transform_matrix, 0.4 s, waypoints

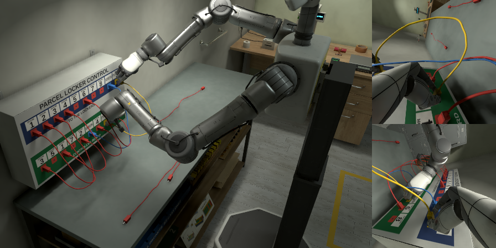R 773 215 345, 64 3 -77, -1 100 3, 3, tips 16 37 134, 18 63 136, 7 49 68, -11 46 61. L 772 318 177, 64 -3 -77, 1 100 -3, 3, tips 16 -36 135, 17 -62 136, 7 -49 69, -11 -46 61. Base. Camera -99 1295 1028, 37 -75 -56, -89 -46 3
right matrix: -0.770 -0.011 0.638 0.773 0.012 0.999 0.032 0.215 -0.638 0.032 -0.769 0.345; gripper: 0.003; thumb: 0.016 0.037 0.134; index: 0.018 0.063 0.136; middle: 0.007 0.049 0.068; ring: -0.011 0.046 0.061
left matrix: -0.768 0.015 0.640 0.772 -0.005 1.000 -0.029 0.318 -0.640 -0.025 -0.768 0.177; gripper: 0.003; thumb: 0.016 -0.036 0.135; index: 0.017 -0.062 0.136; middle: 0.007 -0.049 0.069; ring: -0.011 -0.046 0.061
base: 0.000 0.000 0.000

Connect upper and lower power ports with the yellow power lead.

right matrix: -0.769 -0.010 0.639 0.778 0.012 0.999 0.031 0.214 -0.639 0.031 -0.769 0.344; gripper: 0.000; thumb: 0.018 0.067 0.121; index: 0.023 0.034 0.121; middle: 0.007 0.049 0.069
left matrix: -0.767 0.013 0.641 0.778 -0.006 1.000 -0.027 0.319 -0.641 -0.024 -0.767 0.176; gripper: 0.000; thumb: 0.020 -0.069 0.120; index: 0.024 -0.030 0.119; middle: 0.007 -0.048 0.068; ring: -0.011 -0.046 0.062
base: 0.000 0.000 -0.001
